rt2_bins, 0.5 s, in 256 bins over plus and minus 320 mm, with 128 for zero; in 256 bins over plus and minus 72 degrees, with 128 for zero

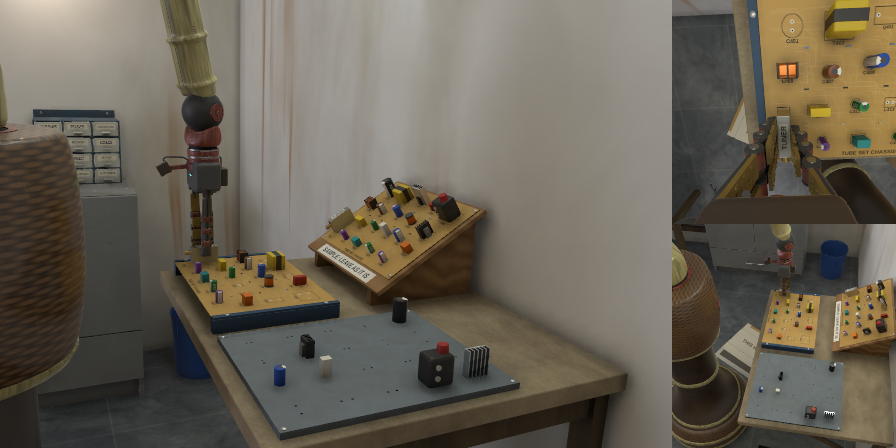R 509 119 58, 0 0 -100, -31 -95 0, 15. Camera -152 -984 412, 67 71 -23, 73 -68 4

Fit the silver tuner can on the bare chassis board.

0 128 127 127 128 128 127 239
